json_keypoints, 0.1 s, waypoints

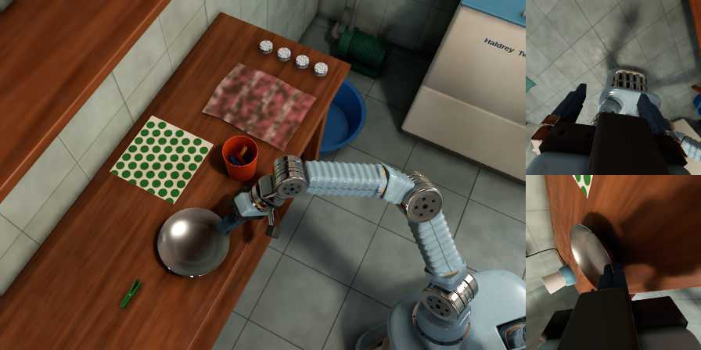R 598 -478 39, 72 6 -70, -68 -14 -72, 6. L 425 202 85, 0 0 -100, 0 -100 0, 94. Camera 633 -55 1144, -13 -43 -89, -96 29 0
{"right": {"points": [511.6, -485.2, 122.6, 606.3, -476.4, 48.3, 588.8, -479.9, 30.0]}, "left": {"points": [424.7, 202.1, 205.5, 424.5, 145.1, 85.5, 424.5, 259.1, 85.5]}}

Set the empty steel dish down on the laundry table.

{"right": {"points": [513.0, -488.7, 110.6, 605.6, -477.0, 34.4, 591.6, -479.5, 19.7]}, "left": {"points": [424.7, 202.6, 205.6, 424.6, 145.6, 85.6, 424.6, 259.6, 85.6]}}
